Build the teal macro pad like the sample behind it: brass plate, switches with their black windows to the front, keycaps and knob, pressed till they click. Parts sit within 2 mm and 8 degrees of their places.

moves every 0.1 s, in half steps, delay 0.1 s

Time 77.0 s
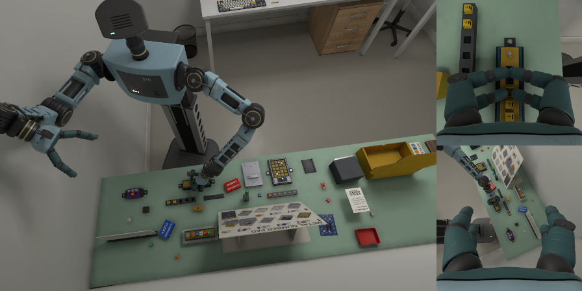C562 R377662331562576483470504405112t519434631i519566631m481566631r481434631e326678387 L443799351441581494490500599000t519506609i519493608m481491607r481512607e521704390

hold
hold
L494488504500502504500t500500499
L490472500t500503499i500499499m500499500r500498500
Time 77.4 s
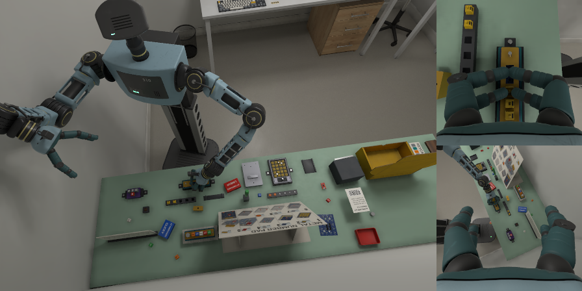C562 R377662332562576483470504405112t519434631i519566631m481566631r481434631e326678387 L444799351440580493490500599000t519506609i519493608m481491608r481511608e521704391

L471462483500502502500t500508500i500493500m500495500r500503500
L447460464500500496500t500511501i500490501m500492501r500507500
L422470445500500490500i500491501
L405480430501500486500m500495501
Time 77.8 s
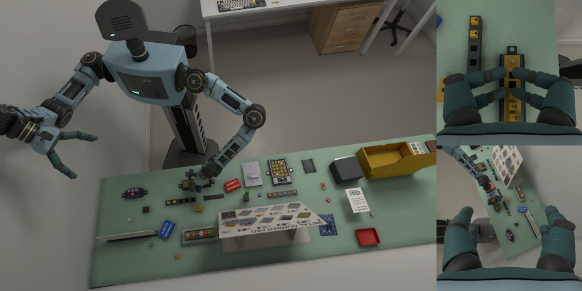C562 R377662331562576483470504405112t519434631i519566631m481566631r481434631e326678387 L438794348440580494491500600013t519515609i519486609m481485609r481515609e519704387

L397490420501500484500
L395496418501500484500
L405504424501500484500
L416512437500498488500
